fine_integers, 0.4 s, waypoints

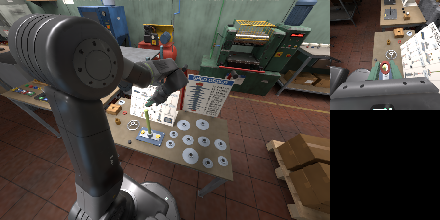R 170 -449 351, 68 15 -72, 22 -98 0, 30. Base. Head -62 45. Camera -132 -74 763, 33 -63 -71, -89 -46 0
16996,-44934,35149,-28204,-3135,-11475,2999,0,0,0,-10886,7837

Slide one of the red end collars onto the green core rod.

18815,-43725,32612,-27580,-4553,-11336,2754,1,0,-2,-10881,7838
